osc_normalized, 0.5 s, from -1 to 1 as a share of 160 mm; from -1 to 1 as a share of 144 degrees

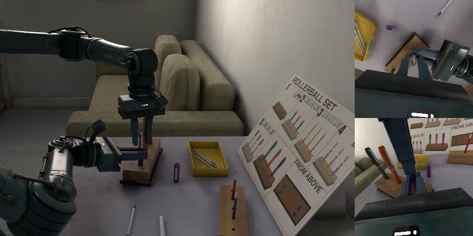R 511 50 78, 96 19 -19, 20 -98 2, 13. L 511 50 121, 0 1 -100, -99 -16 0, 23. Base. Camera 373 -798 548, 24 89 -39, 97 -25 5

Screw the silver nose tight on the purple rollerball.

[0.000, 0.000, 0.000, 0.000, 0.000, 0.000, 0.99, 0.000, 0.000, 0.000, 0.000, 0.000, -0.006, 1.00, 0.000, 0.000, 0.000]
